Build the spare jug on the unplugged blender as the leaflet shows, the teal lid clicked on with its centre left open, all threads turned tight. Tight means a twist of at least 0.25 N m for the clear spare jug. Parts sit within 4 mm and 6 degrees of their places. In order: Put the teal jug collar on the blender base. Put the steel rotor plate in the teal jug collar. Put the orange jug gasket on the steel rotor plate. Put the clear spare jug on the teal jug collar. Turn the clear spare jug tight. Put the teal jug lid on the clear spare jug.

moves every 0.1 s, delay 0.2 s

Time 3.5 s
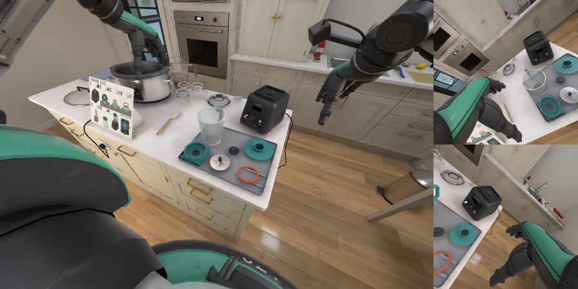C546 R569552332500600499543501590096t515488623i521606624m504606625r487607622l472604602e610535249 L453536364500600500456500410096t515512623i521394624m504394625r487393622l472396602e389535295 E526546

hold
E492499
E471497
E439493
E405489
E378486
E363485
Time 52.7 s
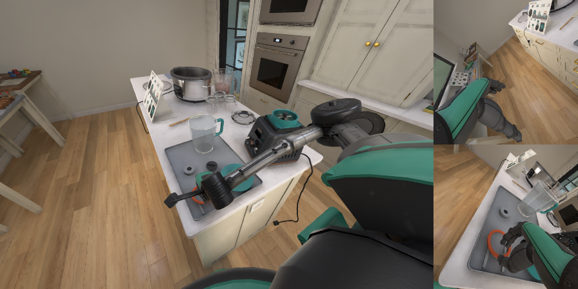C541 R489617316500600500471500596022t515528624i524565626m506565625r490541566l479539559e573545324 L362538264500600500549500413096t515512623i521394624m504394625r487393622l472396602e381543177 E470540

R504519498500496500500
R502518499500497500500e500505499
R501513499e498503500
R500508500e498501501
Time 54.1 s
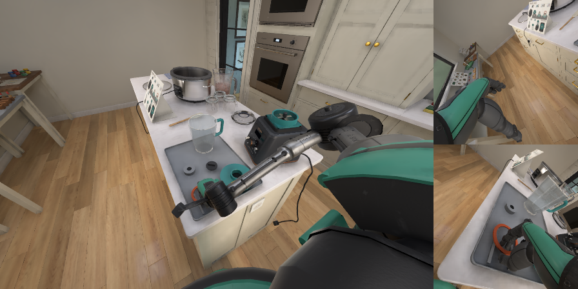C541 R490626315500600500466500594012t515533624i524559626m506560625r490541566l479539559e573548323 L362538264500600500549500413096t515512623i521394624m504394625r487393622l472396602e381543177 E470540

Rt500499500i500498499m500495500
Rt501502499i499497499m500499499
Rt501508498i499497499m500498498r500500499l500500499
Rt501511497i499496499r500500497l500500497
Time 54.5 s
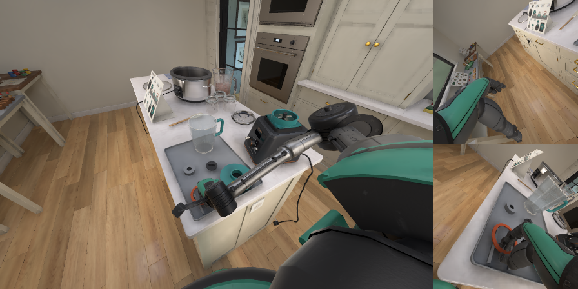C541 R490626315500600500466500594008t514532625i524555626m507556626r490541566l479539559e573548323 L362538264500600500549500413096t515512623i521394624m504394625r487393622l472396602e381543177 E470540

Rt501509498
Rm499497499r500500497l501500497
R500499500t501507498r500500497l501501498
R500492500l501501498
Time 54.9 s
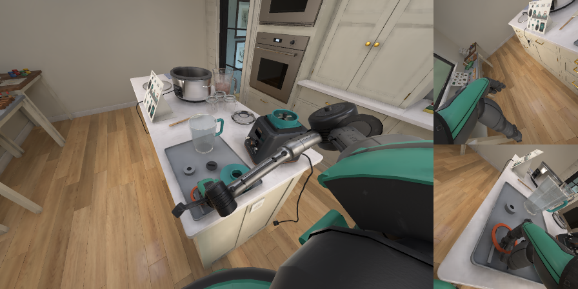C541 R490626315500600500466500594006t515535624i524555626m507557625r490541563l479539557e573548323 L362538264500600500549500413096t515512623i521394624m504394625r487393622l472396602e381543177 E470540

R499483501m500496498r500500497l500500498
R498477502
R497477503r500501498l500501498
R497482502
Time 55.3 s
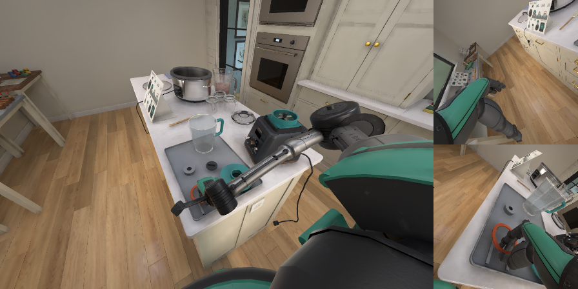C541 R490622315500600500466500594006t515535624i524555626m506557625r490540560l479540554e574546323 L362538264500600500549500413096t515512623i521394624m504394625r487393622l472396602e381543177 E470540

R498489502
R499495501r499501499
hold
hold
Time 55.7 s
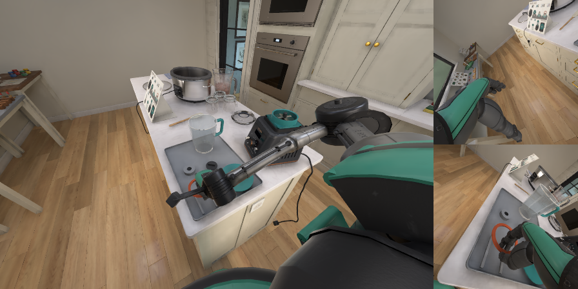C541 R489615316500600500466500594006t515535624i524555626m507556625r490541558l479541552e575544323 L362538264500600500549500413096t515512623i521394624m504394625r487393622l472396602e381543177 E470540

hold
R504493508500501500500
R509484518499502500500
R514475528498502499500
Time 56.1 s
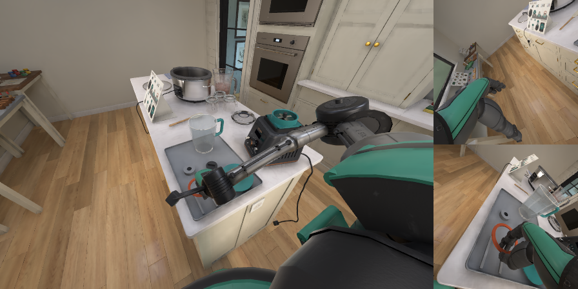C541 R490614318500600500466500594006t515535624i524555626m507556625r490542558l479541552e576543323 L362538264500600500549500413096t515512623i521394624m504394625r487393622l472396602e381543177 E470540

R518470534498503499500e529479486
R520466538498503499500
R520465539498503499500
R520465540498504498500
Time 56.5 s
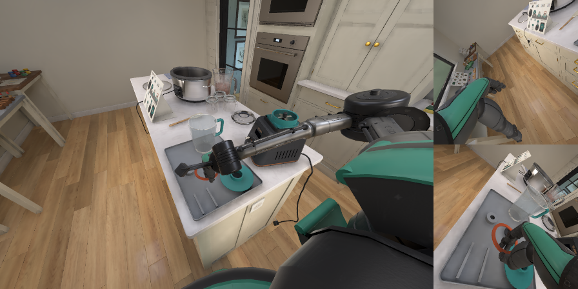C541 R496602331501600497470503595006t515535624i524555626m507556625r490542558l479541552e587535317 L362538264500600500549500413096t515512623i521394624m504394625r487393622l472396602e381543177 E470540

R519465540498504498500
R519465539498503498500
R520465539498503499500
R523466539498504499500
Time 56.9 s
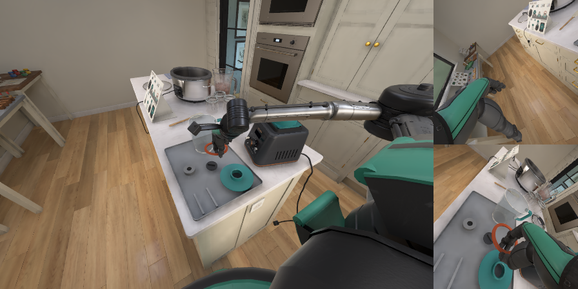C541 R505587348503600494475507597006t515535624i524555626m507556625r490542558l479541552e594532312 L362538264500600500549500413096t515512623i521394624m504394625r487393622l472396602e381543177 E470540

R526468537498504498500
R532470534498504498500
R538473530499504498500
R544479525499504498500
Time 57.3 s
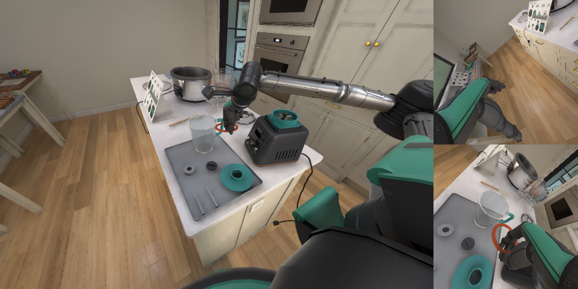C541 R516574364505599490480511597006t515535624i524555626m507556625r490542558l479541552e597530309 L362538264500600500549500413096t515512623i521394624m504394625r487393622l472396602e381543177 E470540

R549484520498504498500
R552488515498504499500
R554491511498503499500
R555493509498503498500
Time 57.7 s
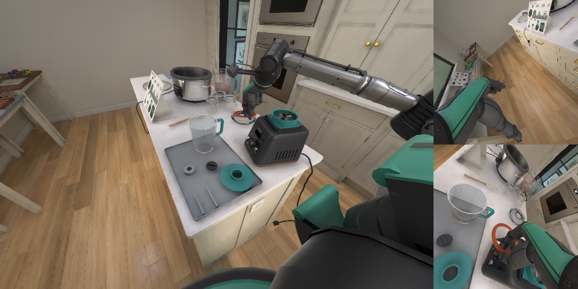C541 R536566373506599487486513598006t515535624i524555626m507556625r490542558l479541552e603531303 L362538264500600500549500413096t515512623i521394624m504394625r487393622l472396602e381543177 E470540

R555493508498503498500
R555494508498504498500
R553494508498504498500
R544497507
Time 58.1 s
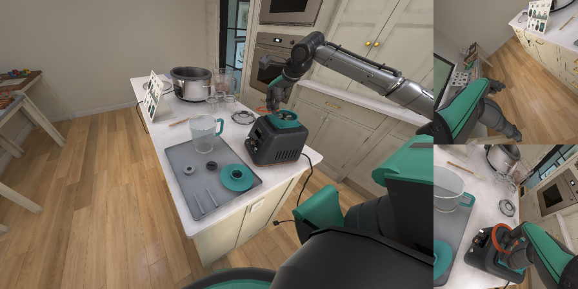C541 R560563376508598484491517598006t515535624i524555626m507556625r490542558l479541552e609533295 L362538264500600500549500413096t515512623i521394624m504394625r487393622l472396602e381543177 E470540

R533501505499502499500e504504494
R518505503e502505497
R506507501
hold
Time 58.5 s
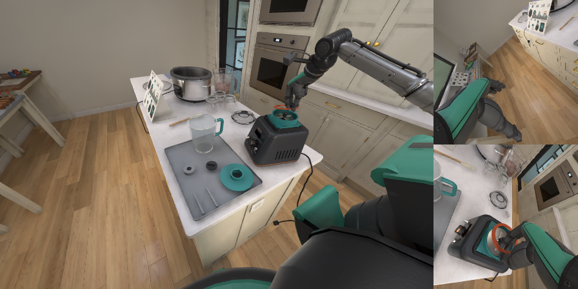C541 R574563378508598482495519598006t515535624i524555626m507556625r490542558l479541552e610534291 L362537264500600500549500413096t515512623i521394624m504394625r487393622l472396602e381542177 E470540

R500501500
R500500500
hold
hold
R499505499
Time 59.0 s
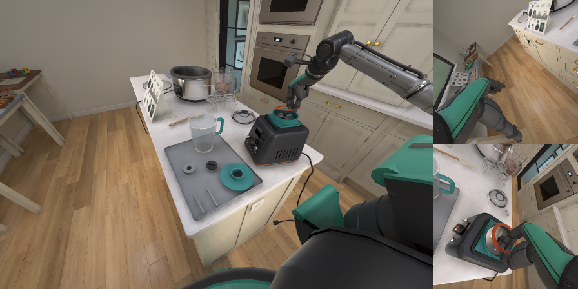C541 R575564378508598482495518598006t515535624i524555626m507556625r490542558l479541552e611534291 L362537264500600500549500413096t515512623i521394624m504394625r487393622l472396602e381542177 E470540

R499510497
R500512497
R501512499
R500511500
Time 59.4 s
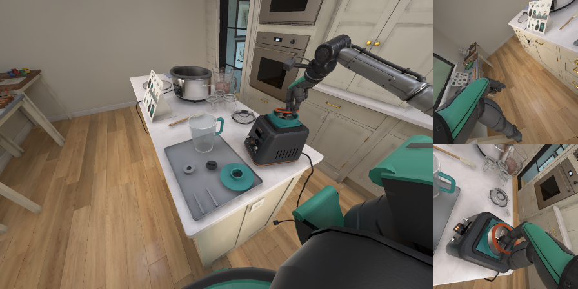C541 R574567378509598482495518598006t515535624i524555626m507556625r490542558l479541552e611534290 L362537264500600500549500413096t515512623i521394624m504394625r487393622l472396602e381542177 E470540

R500510501
R500507502t501508498m500497499
R500504503
hold
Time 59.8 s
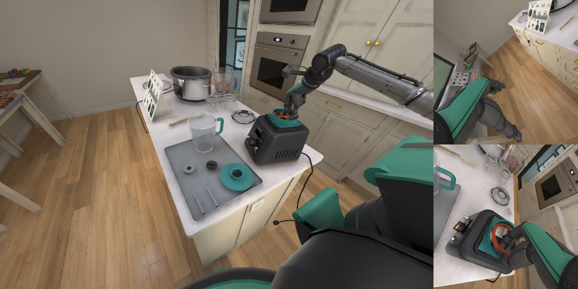C541 R574571378508598482495519598006t515535624i524555626m507556625r490542558l479541552e612534289 L362537264500600500549500413096t515512623i521394624m504394625r487393622l472396602e381542177 E470540

hold
hold
Rt500504499i500498500m500499500
Rt500500499i500499500m500499500
Rt500499500i500501500m500501500
